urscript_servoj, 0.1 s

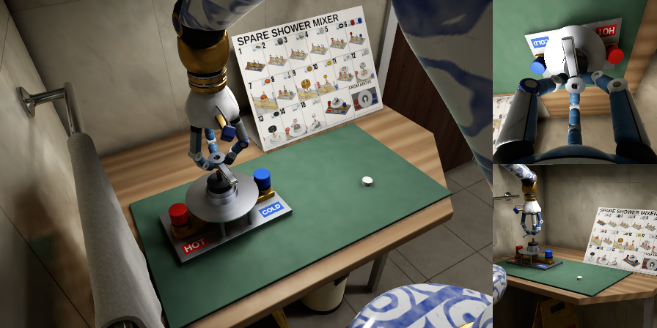R joints -31 33 -23 90 14 57 -48, 557 124 170, 5 0 -100, 62 78 3, 25, tips 0 -20 146, 19 10 146, -17 10 145. Torso joints 526. Camera 76 300 566, 69 -34 -64, -48 -87 -6
servoj([-0.5336, 0.5691, -0.4008, 1.5750, 0.2457, 0.9993, -0.8364])
rq_move(211)
set_thumb([0.000, -0.020, 0.146])
set_index([0.019, 0.010, 0.146])
set_middle([-0.017, 0.010, 0.145])
set_torso([0.526])

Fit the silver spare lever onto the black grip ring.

servoj([-0.5154, 0.6041, -0.3881, 1.5408, 0.2572, 1.0413, -0.8425])
rq_move(237)
set_thumb([0.000, -0.009, 0.141])
set_index([0.003, 0.000, 0.138])
set_middle([-0.003, 0.002, 0.138])
